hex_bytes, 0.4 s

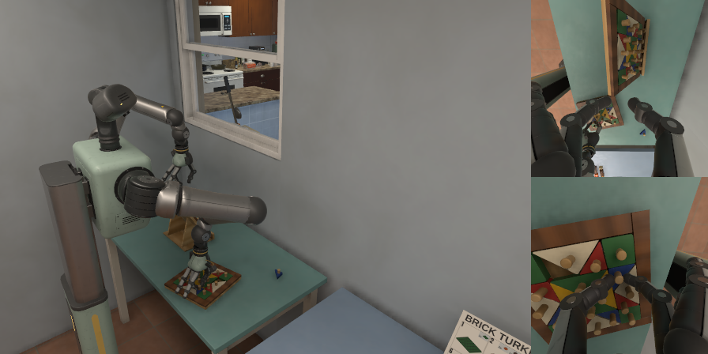R -265 1046 1257, -8 99 -11, -62 -14 -77, 10, tips 0 -16 144, 23 94 136, 0 12 147, -23 95 136. L -372 747 1627, 0 100 -1, 80 0 60, 23, tips 0 22 145, 23 -103 129, 0 -19 146, -23 -101 131. Base. Camera 1091, 0 41 91, 100 -1 0

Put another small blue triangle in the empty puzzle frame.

7F880380F800800800FFF800800800800800800800800800800800800800800800800800800CF9800800800800800800800800800800800800800800800
